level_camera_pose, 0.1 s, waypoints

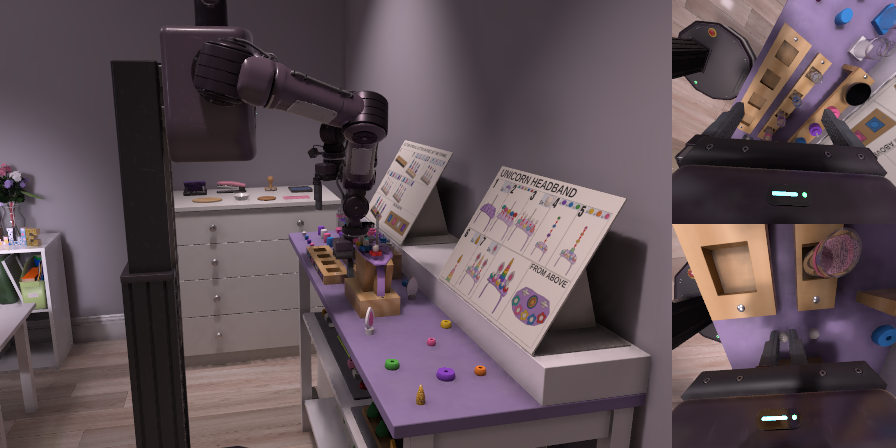R 48 499 1446, 0 100 0, 98 0 20, 12. L -7 331 1675, 0 100 -1, 75 1 66, 110. Base. Camera 514, 0 23 97, 100 1 0
R512625612500600500598500520012 L498583669500600499575501566110 B500500500

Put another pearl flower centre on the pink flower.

R512622612500600500598500520000 L498583669499600500574500567110
